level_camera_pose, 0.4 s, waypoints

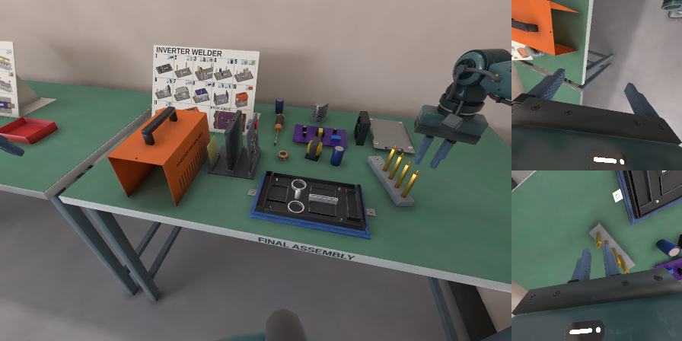R 403 348 441, 0 100 -1, -89 0 45, 23. L -377 230 234, 6 91 42, -26 42 -87, 110. Base. Head 6 41. Camera 1297, 0 65 76, 100 0 0
R601587360500600499411500545023 L406557309506591542474542413110 B500500500 E500500

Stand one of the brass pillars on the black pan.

R600606362500600499411501546023 L406558309506591542474542413110
